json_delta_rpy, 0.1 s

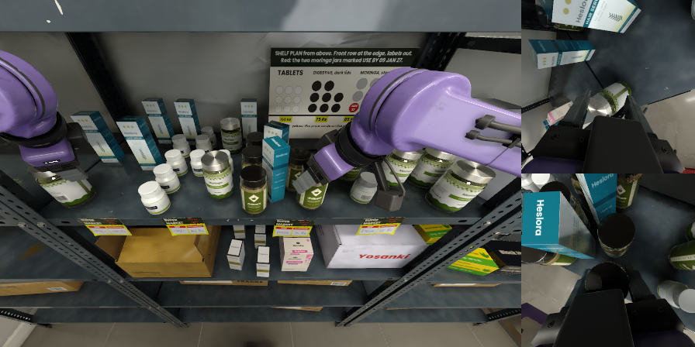R 415 -110 1299, 41 27 -87, 57 -82 2, 59. L 435 403 1334, 42 46 -78, -67 -42 -61, 63. Base. Head 0 40. Camera 133 0 1552, 77 0 -64, 0 -100 0

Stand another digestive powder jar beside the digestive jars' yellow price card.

{"right": {"position": {"x": 0.1, "y": 4.3, "z": -3.9}, "rotation": {"roll": 0.1, "pitch": 0.0, "yaw": -0.3}, "grip": 0.56}, "left": {"position": {"x": 17.7, "y": 5.6, "z": 6.8}, "rotation": {"roll": 4.7, "pitch": 2.1, "yaw": -0.4}, "grip": 0.69}}
